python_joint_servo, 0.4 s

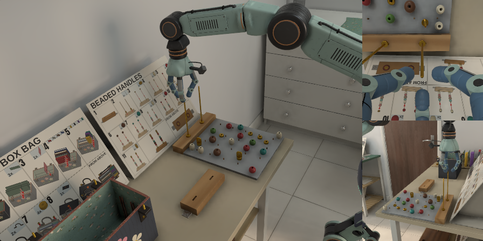R joints 4 51 40 1 81 -51, 656 -51 1008, -1 0 -100, 69 73 0, 26, tips 0 -20 147, 18 11 147, -18 10 147. Torso joints 271. Base. Camera 232 906 1610, 35 -75 -56, -93 -36 -10
arm.servo_j([0.078, 0.886, 0.700, 0.015, 1.421, -0.894])
arm.gripper.move(0.026)
arm.move_thumb(0.000, -0.020, 0.147)
arm.move_index(0.018, 0.011, 0.147)
arm.move_middle(-0.018, 0.010, 0.147)
torso.move(0.271)
base.move(0.000, 0.000, 0.000)

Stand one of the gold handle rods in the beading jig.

arm.servo_j([0.076, 0.930, 0.851, 0.015, 1.225, -0.895])
arm.gripper.move(0.009)
arm.move_thumb(0.000, -0.013, 0.144)
arm.move_index(0.009, 0.005, 0.143)
arm.move_middle(-0.009, 0.005, 0.143)
